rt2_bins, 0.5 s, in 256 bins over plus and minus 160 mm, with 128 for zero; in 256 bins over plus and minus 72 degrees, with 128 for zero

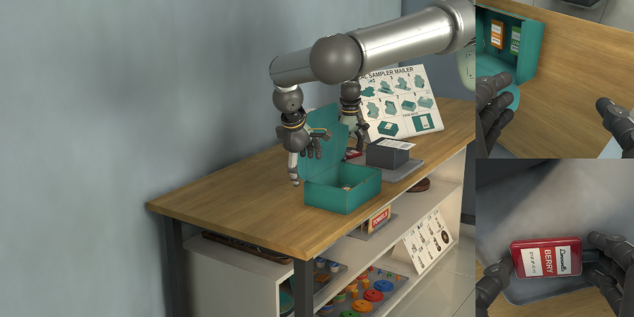R 649 -309 771, 0 1 -100, 26 96 1, 90, tips 0 -53 145, 23 43 146, 0 54 146, -23 41 146. L 466 278 927, 8 -41 -91, -17 89 -42, 92, tips 0 56 145, 23 -54 147, 0 -54 147, -23 -55 147. Base. Camera -379 1564 1473, 61 -73 -32, -78 -63 -4

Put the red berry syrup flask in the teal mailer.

0 127 128 176 128 128 128 104 128 126 128 128 127 129 128 129 129 128 127 129 128 128 128 128 128 128 69 128 128 128 128 128 128 128 128 128 128 128 128 128 128 128
